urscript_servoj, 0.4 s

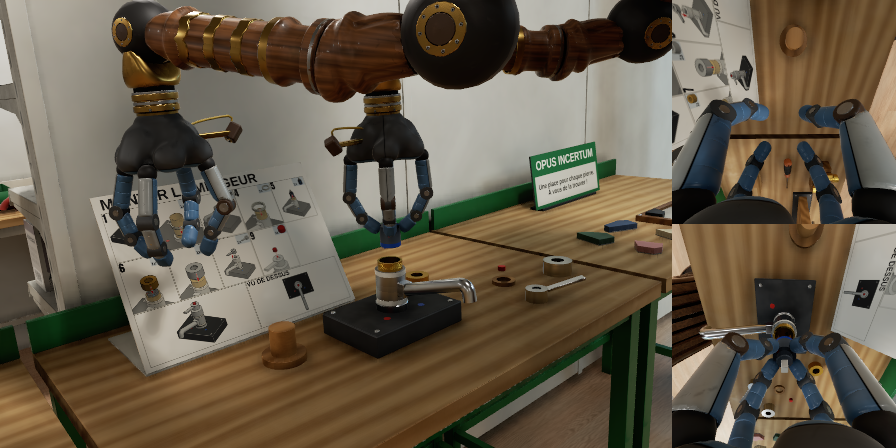R joints 25 16 -74 91 14 -96 99, 493 50 188, 0 -1 -100, 66 -75 1, 28, tips 0 -23 178, 25 0 178, 0 25 178, -23 0 179. L joints 13 9 4 92 -1 -101 23, 590 387 218, 0 0 -100, -77 -64 0, 65, tips 0 43 179, 43 0 178, 0 -42 179, -43 0 179. Torso joints 721. Base. Camera -145 758 427, 72 -66 -24, -69 -72 -7
servoj([0.4300, 0.2713, -1.2909, 1.5968, 0.2508, -1.6783, 1.7223]) # right
rq_move(218) # right
set_thumb([0.000, -0.023, 0.178]) # right
set_index([0.025, 0.000, 0.178]) # right
set_middle([0.000, 0.025, 0.178]) # right
set_ring([-0.023, 0.000, 0.179]) # right
servoj([0.2248, 0.1632, 0.0633, 1.6033, -0.0106, -1.7664, 0.4031]) # left
rq_move(170) # left
set_thumb([0.000, 0.043, 0.179]) # left
set_index([0.043, 0.000, 0.178]) # left
set_middle([0.000, -0.042, 0.179]) # left
set_ring([-0.043, 0.000, 0.179]) # left
set_torso([0.721])
set_base([0.000, 0.000, 0.0000])

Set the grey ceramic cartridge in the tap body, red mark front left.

servoj([0.4128, 0.2705, -1.2760, 1.5822, 0.2572, -1.6565, 1.7529]) # right
rq_move(237) # right
set_thumb([0.000, -0.013, 0.173]) # right
set_index([0.011, 0.000, 0.171]) # right
set_middle([0.000, 0.011, 0.171]) # right
set_ring([-0.008, 0.000, 0.171]) # right
servoj([0.2251, 0.1632, 0.0637, 1.6036, -0.0096, -1.7672, 0.4027]) # left
set_middle([0.000, -0.043, 0.179]) # left
set_base([0.000, 0.000, 0.0002])
